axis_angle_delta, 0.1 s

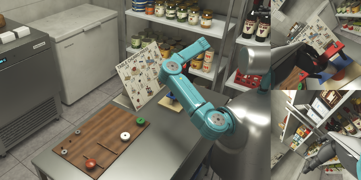R 499 -316 547, 86 50 3, 50 -86 -2, 96, tips 15 -12 123, 21 106 124, 4 106 125. L 595 66 223, 1 0 -100, -88 -48 -1, 36, tips 15 -21 125, 24 -72 126, 7 -72 125. Base. Camera -437 817 991, 74 -33 -59, -41 -91 0

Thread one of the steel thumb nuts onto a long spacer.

right position: 0.0 0.0 0.0
left gripper: 4.1; thumb: 0.0 0.3 0.0; index: 0.0 -0.2 0.0; middle: 0.0 -0.2 0.0
